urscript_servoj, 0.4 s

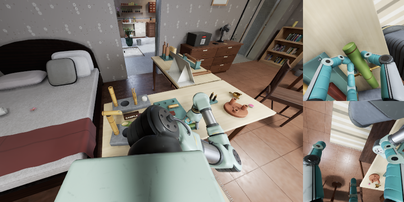R joints 119 11 -77 94 -108 132 133, 383 11 451, 0 0 -100, 0 100 0, 142, tips 0 -82 147, 71 41 147, -71 41 147. L joints 51 -5 77 112 71 142 133, 331 481 38, 1 0 -100, 24 -97 0, 22, tips 0 29 146, 7 -13 141, -5 -13 141. Torso joints 395. Base. Head 86 42. Camera 32 85 642, 5 74 -67, 100 -7 0
servoj([2.0689, 0.1878, -1.3403, 1.6485, -1.8815, 2.3004, 2.3199]) # right
rq_move(0) # right
set_thumb([0.000, -0.082, 0.147]) # right
set_index([0.071, 0.041, 0.147]) # right
set_middle([-0.071, 0.041, 0.147]) # right
servoj([0.8884, -0.0957, 1.3521, 1.9564, 1.2311, 2.4706, 2.3219]) # left
rq_move(216) # left
set_thumb([0.000, 0.029, 0.146]) # left
set_index([0.007, -0.013, 0.141]) # left
set_middle([-0.005, -0.013, 0.141]) # left
set_torso([0.395])
set_base([0.000, 0.000, 0.0000])
set_head([1.4983, 0.7337])

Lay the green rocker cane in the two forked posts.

servoj([2.0692, 0.1873, -1.3393, 1.6498, -1.8813, 2.3005, 2.3219]) # right
servoj([1.1188, 0.0997, 1.4600, 1.9901, 0.9779, 2.3847, 2.0301]) # left
rq_move(243) # left
set_thumb([0.000, 0.003, 0.135]) # left
set_index([-0.004, 0.002, 0.131]) # left
set_middle([0.005, 0.003, 0.131]) # left
set_base([0.000, 0.000, -0.0004])
